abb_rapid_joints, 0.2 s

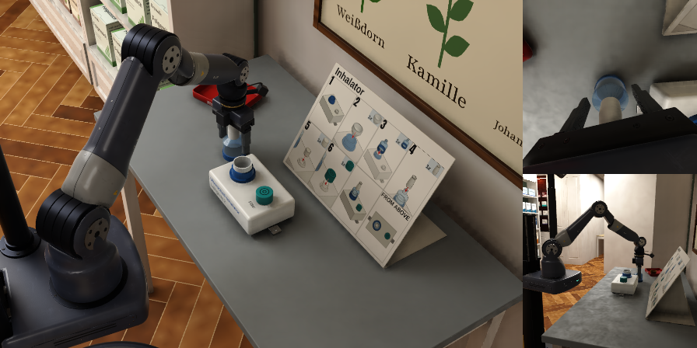R joints -36 55 66 0 59 -166, 509 326 48, 0 0 -100, 37 -93 0, 78. Torso joints 502. Camera 53 -981 1217, 28 68 -68, 93 -38 0
MoveAbsJ [-36.0,55.0,66.0,-0.2,58.9,-165.7], vmax, fine, tool0;
g_MoveTo 78.4;
Set_torso [502.2];

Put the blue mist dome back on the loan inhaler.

MoveAbsJ [-35.9,54.9,66.2,-0.1,58.7,-165.8], vmax, fine, tool0;
